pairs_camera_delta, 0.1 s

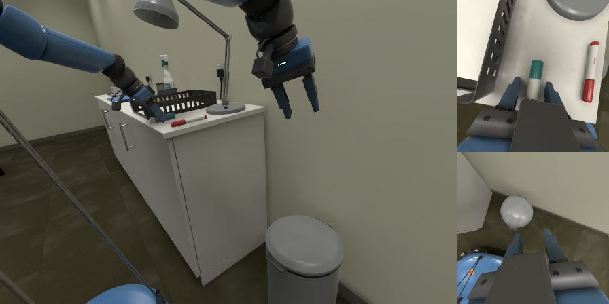R 151 -93 446, 46 73 51, 84 -17 -52, 46. L -259 -133 811, 48 63 61, 62 25 -74, 52. Camera 933, -10 -92 -38

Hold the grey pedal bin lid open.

R: position x=+0 y=+0 z=+0 | L: position x=+0 y=+0 z=+0 rotation rx=+0.0 ry=+0.3 rz=+0.1 grip=-40
